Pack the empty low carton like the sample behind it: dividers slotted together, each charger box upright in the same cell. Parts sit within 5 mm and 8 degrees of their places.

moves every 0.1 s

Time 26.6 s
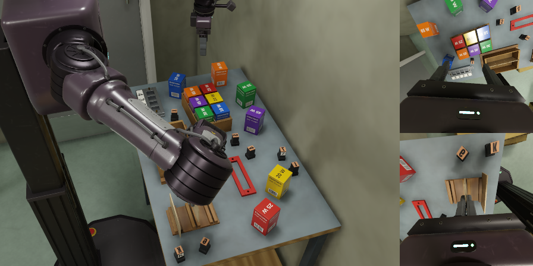C545 R502733418500600500405500468002e503623355 L509685545500600499493499400080e446586574

R493456527501481500500e515482515
R490473544501469501500
R489489557501460501500
R487497564501456501500
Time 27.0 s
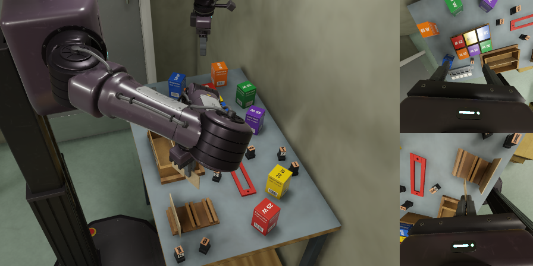C545 R498723439498600502433500426002e513620370 L509685545500600499493500400080e446586574

R486499565501455501500
R485499563501455502500e516500574
R485499562501456502500
R486499558501459501500
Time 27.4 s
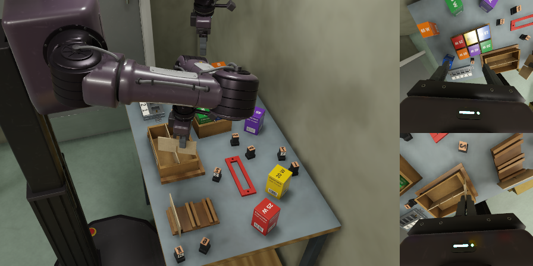C545 R492723464495600500487499401002e520621403 L509685546500600499493499400080e446586574

R488499551501463501500
R492499534500474501500
R496500518500486501500
R498507506501494500500
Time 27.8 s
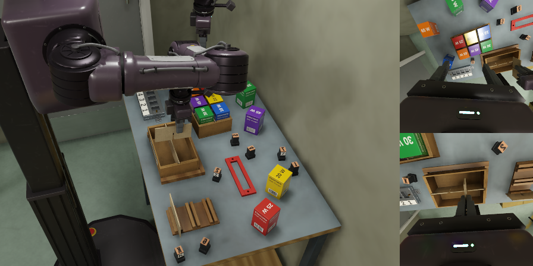C545 R489723481494600498529500404002e518620421 L509685546500600499493499400080e446586574

R499515500
R499518498
R500517499
R499510499
